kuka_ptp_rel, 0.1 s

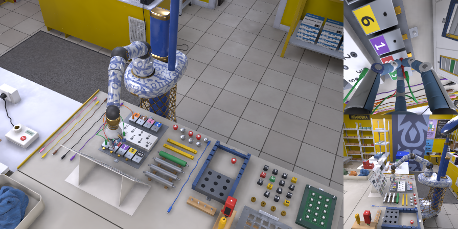R joints -7 56 20 69 -23 57 77, 628 166 901, 5 -4 -100, 69 -72 6, 4, tips 0 -7 146, 10 5 146, -11 6 146. Torso joints 573. Base. Camera 1516 963 2382, -62 -31 -72, -49 87 4

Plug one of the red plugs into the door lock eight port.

PTP_REL {A1 0.02, A2 -0.23, A3 0.04, A4 0.00, A5 0.07, A6 0.22, A7 -0.05}
GRIP(0.0)
